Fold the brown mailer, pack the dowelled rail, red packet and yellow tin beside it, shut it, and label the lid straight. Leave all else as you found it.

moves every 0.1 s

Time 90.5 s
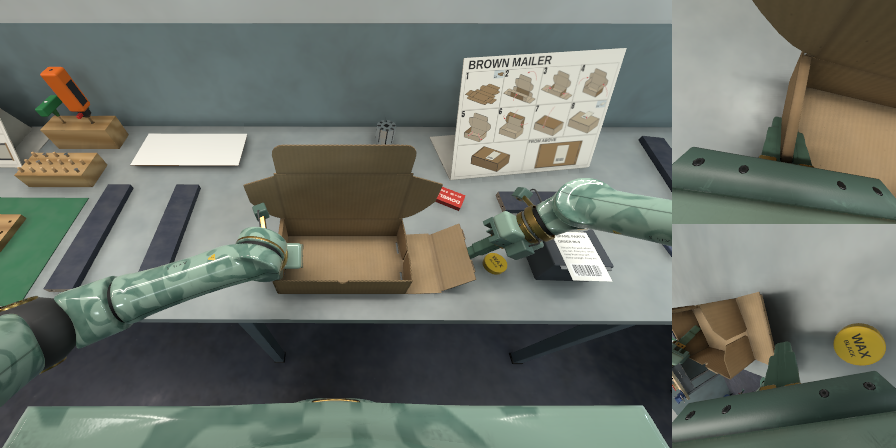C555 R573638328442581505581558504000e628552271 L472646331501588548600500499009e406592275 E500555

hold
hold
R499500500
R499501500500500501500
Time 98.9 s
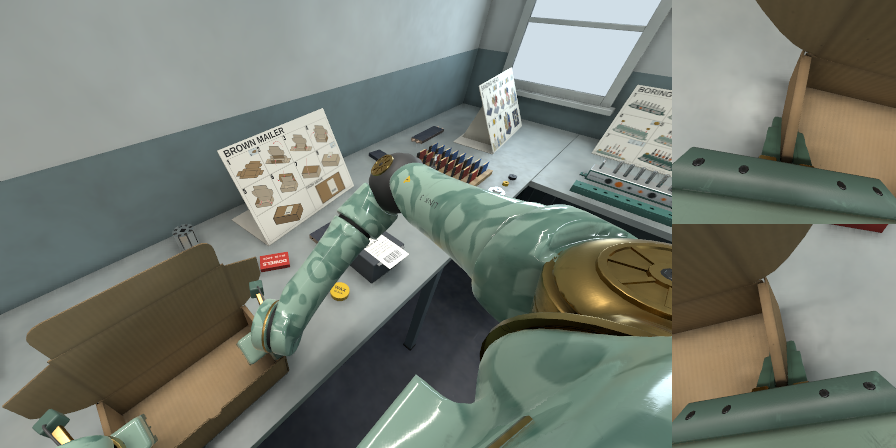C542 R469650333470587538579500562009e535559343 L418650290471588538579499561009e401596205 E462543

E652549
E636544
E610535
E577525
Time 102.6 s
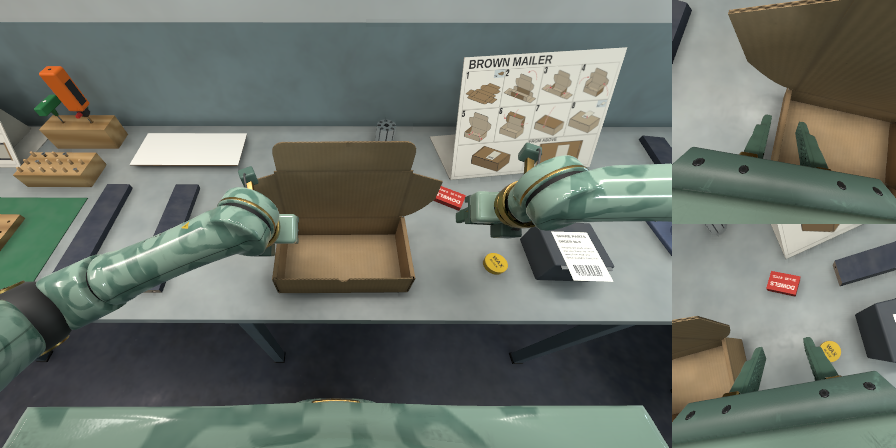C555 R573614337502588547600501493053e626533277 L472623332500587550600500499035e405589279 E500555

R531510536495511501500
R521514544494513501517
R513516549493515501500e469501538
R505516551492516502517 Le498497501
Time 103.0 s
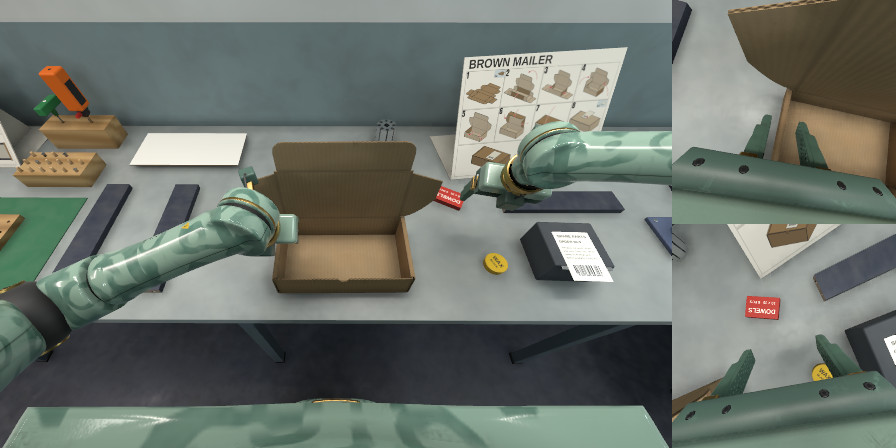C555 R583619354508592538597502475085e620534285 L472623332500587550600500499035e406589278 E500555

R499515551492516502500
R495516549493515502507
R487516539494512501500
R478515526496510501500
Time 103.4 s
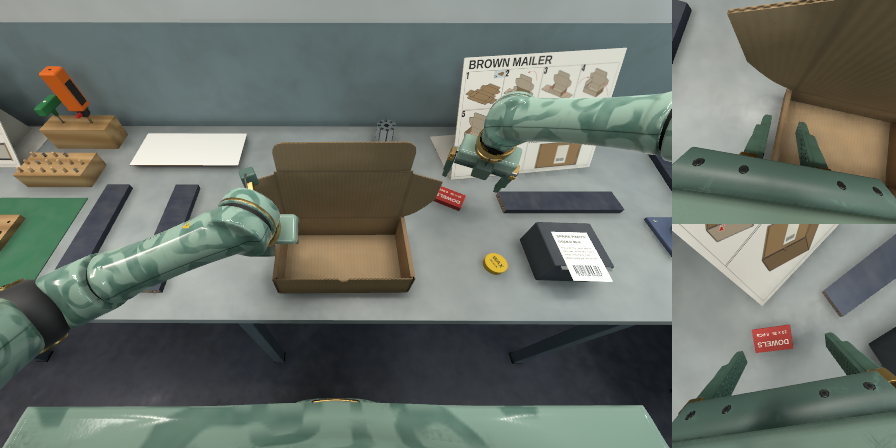C555 R582626374512596525589501455109e601540301 L472623332500587550600500499035e405588279 E500555

R480510513498506500500
R489505504
hold
hold
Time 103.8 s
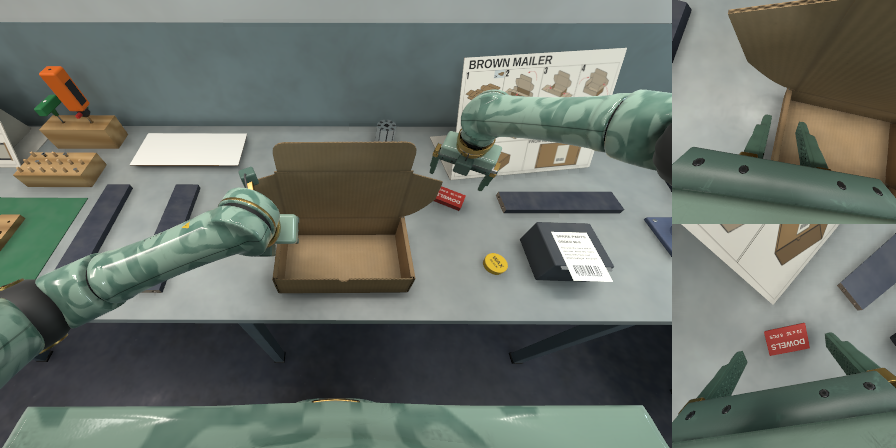C555 R577629377513597523587500451109e593544304 L472623332500587550600500499035e405588279 E500555

hold
hold
L499499499
R500498498 L499499498
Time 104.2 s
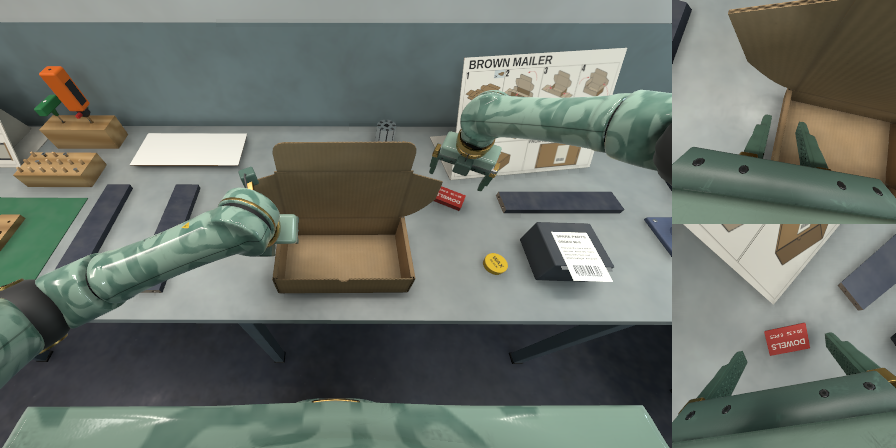C555 R577629377513596523587500451109e593544304 L472623332500587550600500499035e405588279 E500555

L499499498
R500499499
hold
hold
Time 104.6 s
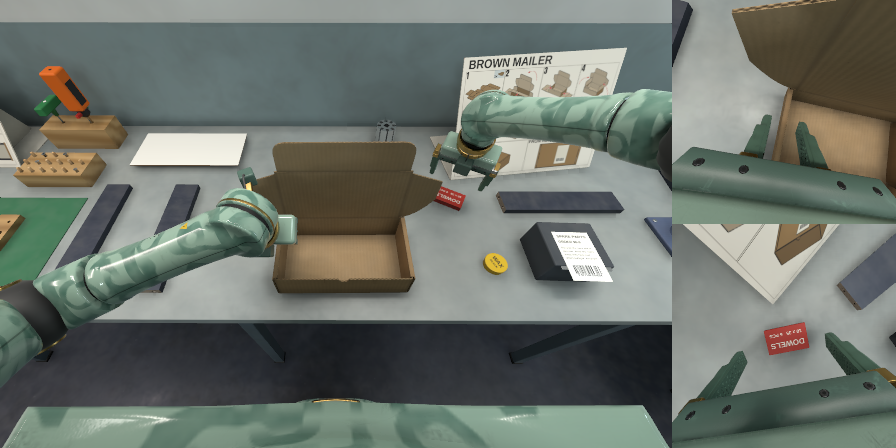C555 R577629377513596523587500451109e594543304 L472623331500587550600500499035e405588278 E500555

R501513500500501500500
R502526500
R501533500
R501531500
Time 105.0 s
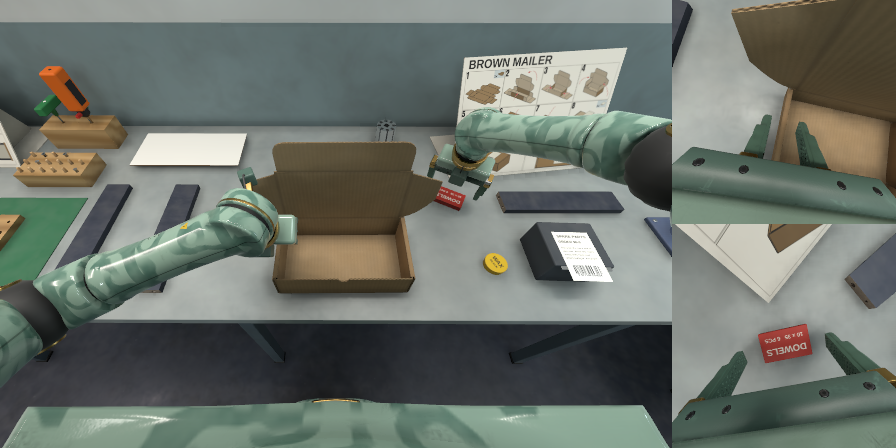C555 R577639377513597522587500450109e590550304 L472623331500587550600500499035e405588278 E500555

R500527499
R500520499
R500511500
hold
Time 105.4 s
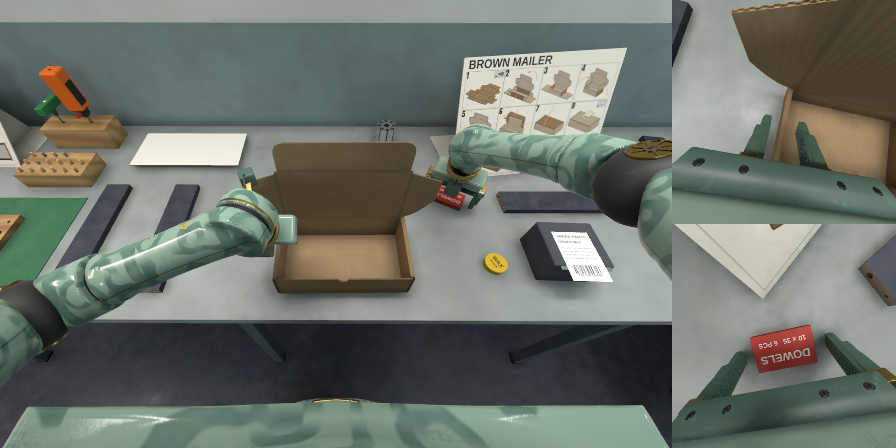C555 R577647377513597522587500450109e586557304 L472623331500587550600500499035e405588278 E500555

hold
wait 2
R500499499500501501460
R500499499500501501460
R500499500500500500460
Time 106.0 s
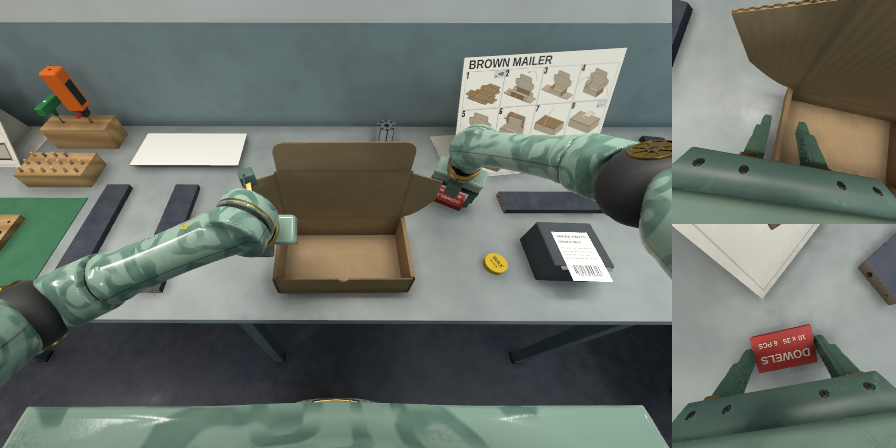C555 R577646377513597523586500449079e587557304 L472623331500587550600500499035e405588278 E500555

R500500500500500500490
R500500500500500500490
R500500499500500500490
R500499499500500500490
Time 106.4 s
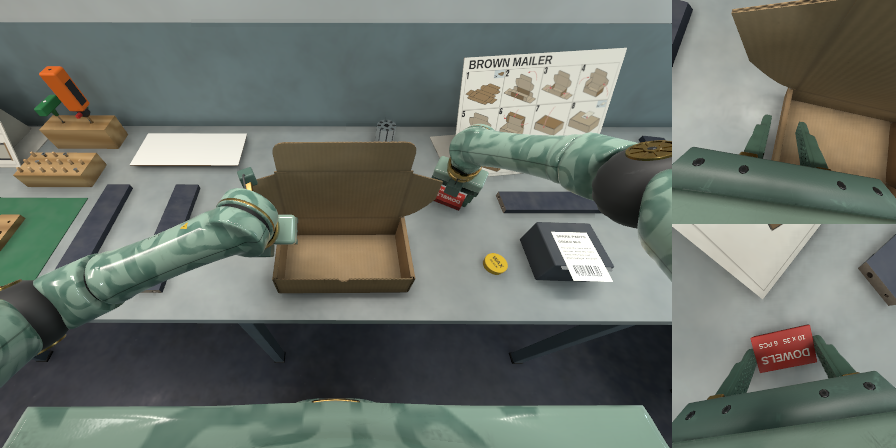C555 R577647377513597522586500449077e586557304 L472623331500587550600500499035e405588278 E500555

hold
hold
R500500500
hold
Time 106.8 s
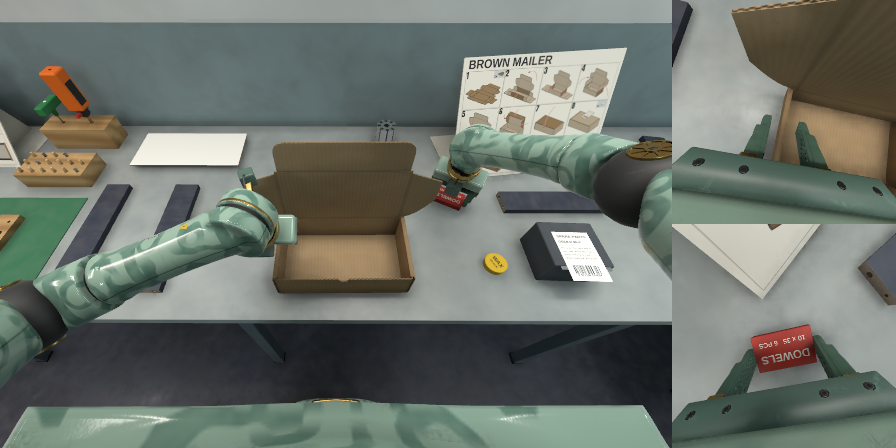C555 R577647377513597522586500449077e586557304 L472623331500587550600500499035e405588278 E500555

hold
R501477499500499499500 L479495495494500500500
R504456498e523465500 L457490491487500500500
R512451493500496500500e532460494 L447487488484500499500
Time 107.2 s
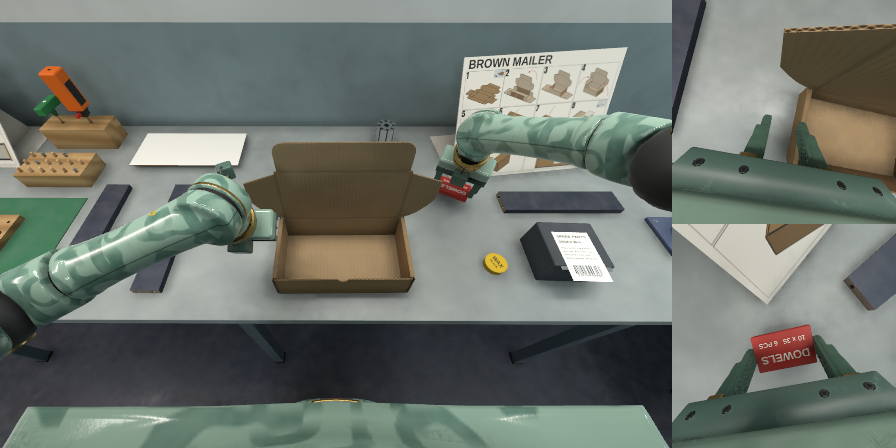C555 R578635376513596523587500451077e591550304 L461620329500592539600500499035e398584277 E500555

R520461486499494500500 L447488488484500499500
R527471479499491501500 L448487488484500500500
R527480472499490501500 L451487489485500500500
R515485463500490500500 L468491492490499500500
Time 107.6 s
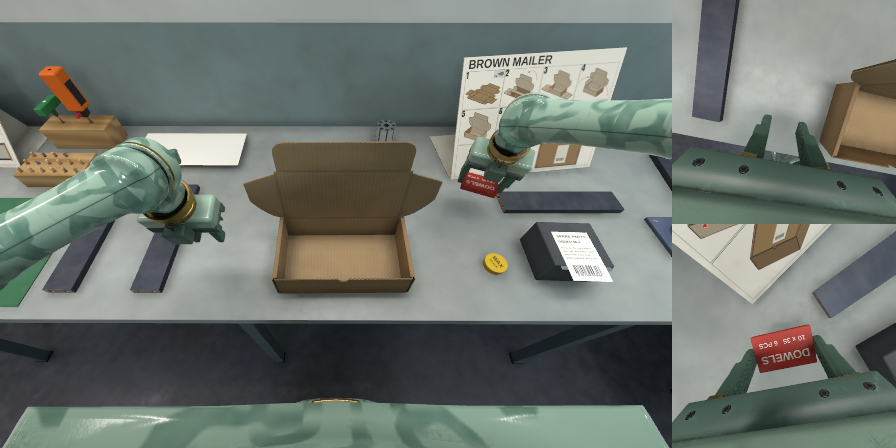C555 R588624367510596525593500462077e607539296 L440616325500598519600500499035e383572271 E500555

R500486456500492500500 L487496497
R488487451499493500500
R481489449499494500500
R478489447499494500500e517488481
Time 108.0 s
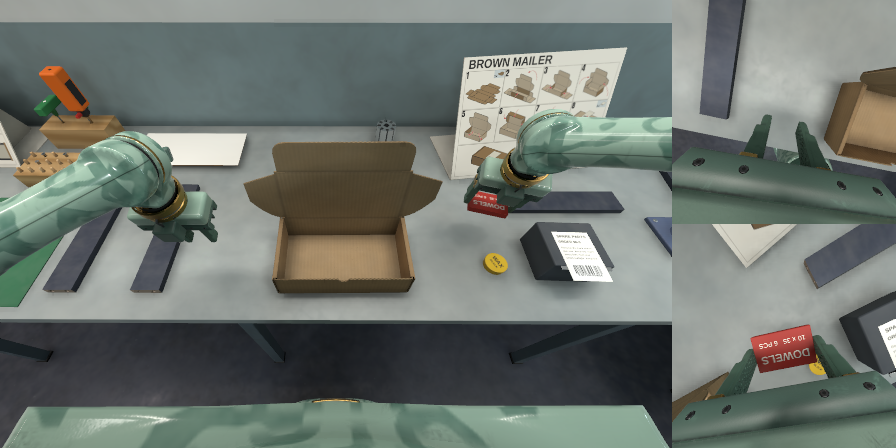C555 R582619347507596526596500472077e620533286 L439615325500598518600500500035e381570271 E500555

R477489447499494500500e516493481 L499500499
R477488447499494500500e515502480
R476488448499495500500
R475490452499495500500
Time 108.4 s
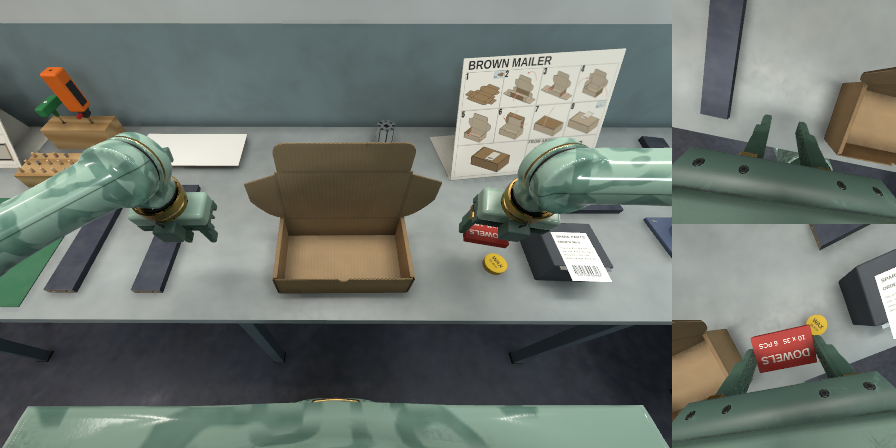C555 R573615326506596526598500479077e626533278 L439616325500598518600500500035e381570271 E500555

R471493460499495500500
R464495476499495500500
R457499490500495500500
R451502504500496500500
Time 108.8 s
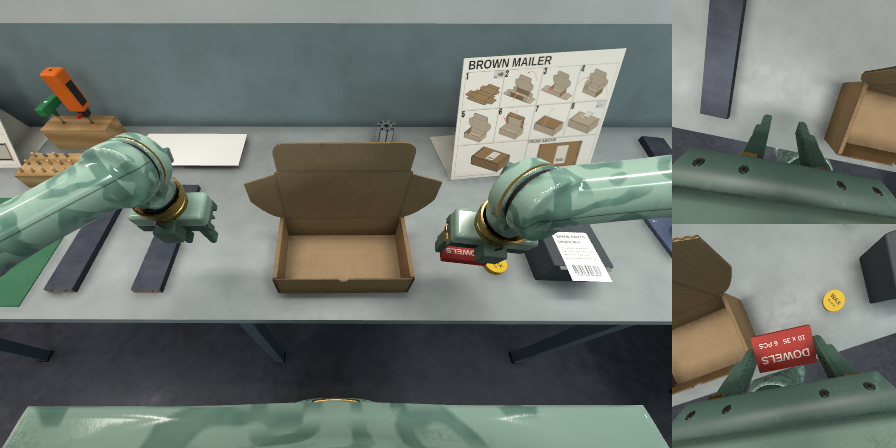C555 R557614318504596526599499486077e621532284 L439616325500598518600500500035e381570271 E500555

R447504513500496500500e454498544
R446505517500496501500
R445505517500497501500
R445504517500497501500
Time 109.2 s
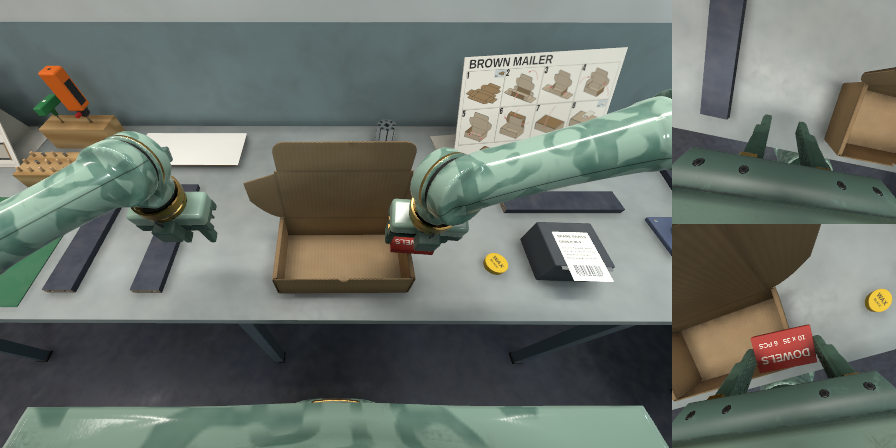C555 R534616325503597526600499491077e601532301 L439615324500598518600500500035e381570271 E500555

R445504517500497501500
R446504518500496501500
R445505518501496501500
R446505517501496500500
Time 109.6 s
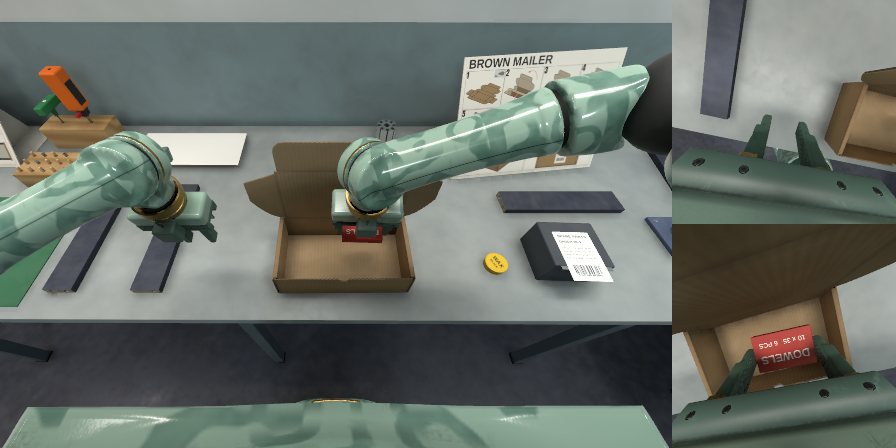C555 R511618332502597526600499496077e579535309 L439615324500598518600500500035e381570271 E500555

R446505517501497500500
R445505518500497501500
R449504517500497501500
R468502511501497501500
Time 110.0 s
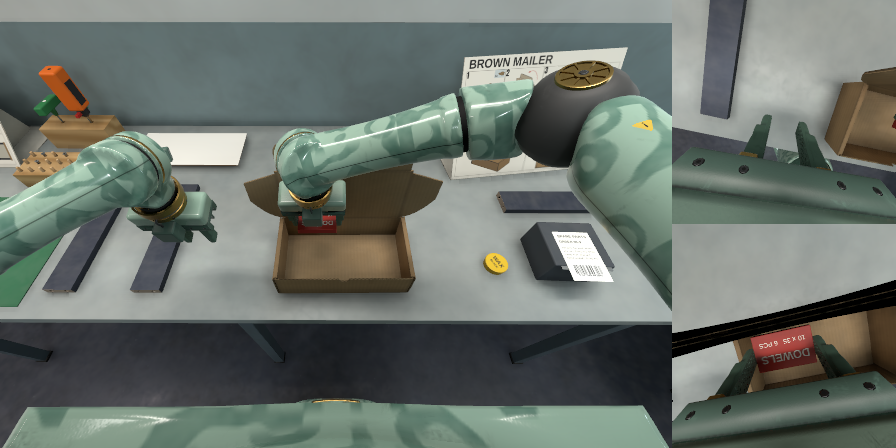C555 R490620339501597525600499500077e558540311 L439616324500598518600500500035e382570271 E500555

R488500504
R500499501
hold
hold
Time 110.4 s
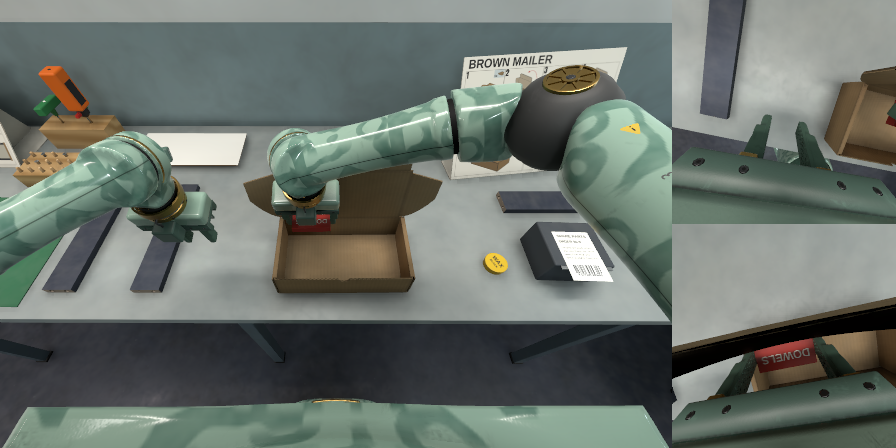C555 R489620340500597526600500501077e555541311 L439615324500598518600500500035e381570271 E500555

hold
hold
R501500501
hold
hold
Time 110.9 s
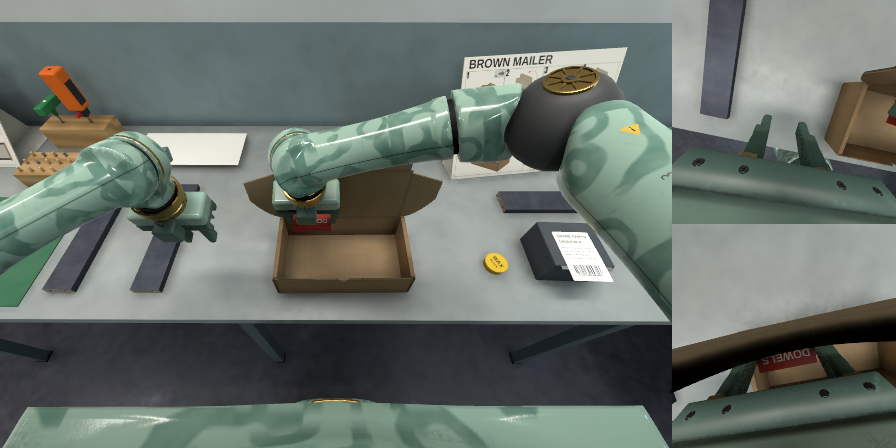C555 R489620340500597526600500501077e555542311 L439615324500598518600500500035e381570271 E500555

hold
R499518498
R498538497
R498548497
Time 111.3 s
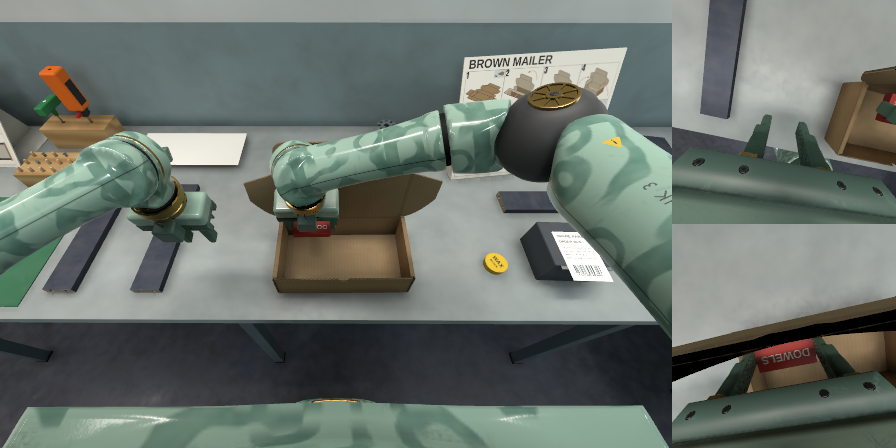C555 R489628340500597526600500501077e553547310 L439615324500598518600500500035e381570271 E500555

R500545499
R500534499
R500522500
R500515501
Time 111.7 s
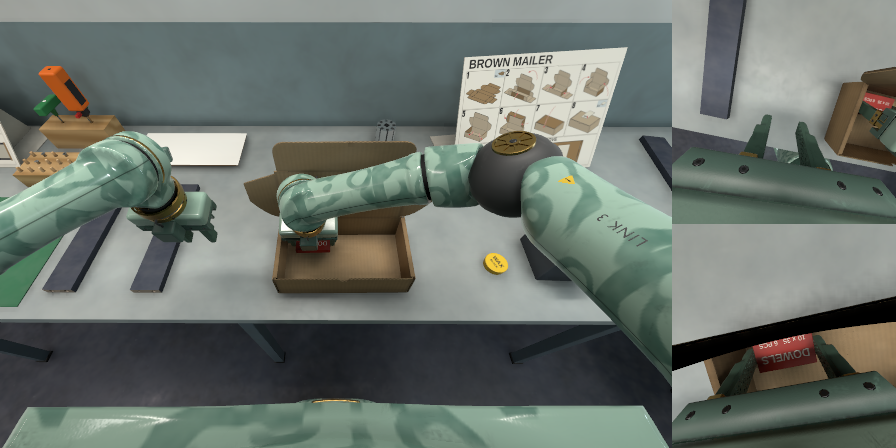C555 R488642340500597526600500501077e551557308 L439615324500598518600500500035e381570271 E500555

R500514501
R500508501
hold
hold
